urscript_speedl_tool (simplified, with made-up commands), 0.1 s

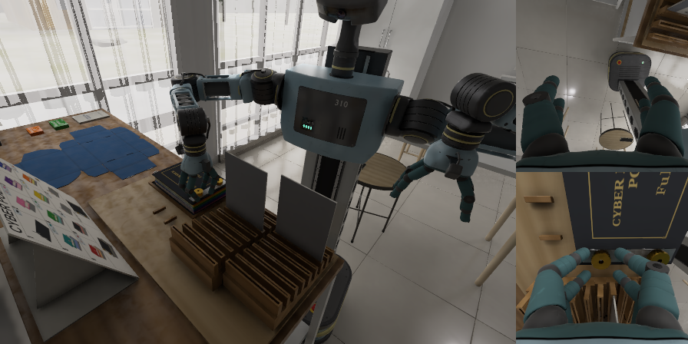R -149 494 637, 3 100 -2, 67 -1 75, 32, tips 19 -24 131, 19 25 131, -19 25 131, -19 -25 131. L 383 342 446, 0 100 0, -85 0 53, 112, tips 19 66 131, 19 -66 131, -19 -66 131, -19 66 131. Base. Camera 576, 3 55 84, 100 -5 0

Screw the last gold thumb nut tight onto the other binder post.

right: speedl(in_tool([-0.023, 0.028, 0.000, -0.11, -0.15, -2.01]), a=5)
right: rq_move(180)
right: set_thumb([0.000, 0.000, 0.000])
right: set_index([0.000, 0.000, 0.000])
right: set_middle([0.000, 0.000, 0.000])
right: set_ring([0.000, 0.000, 0.000])
left: speedl(in_tool([0.000, 0.000, 0.000, 0.00, 0.00, 0.00]), a=5)
left: rq_move(0)
left: set_thumb([0.000, 0.000, 0.000])
left: set_index([0.000, 0.000, 0.000])
left: set_middle([0.000, 0.000, 0.000])
left: set_ring([0.000, 0.000, 0.000])
set_base([0.000, 0.000, 0.00])
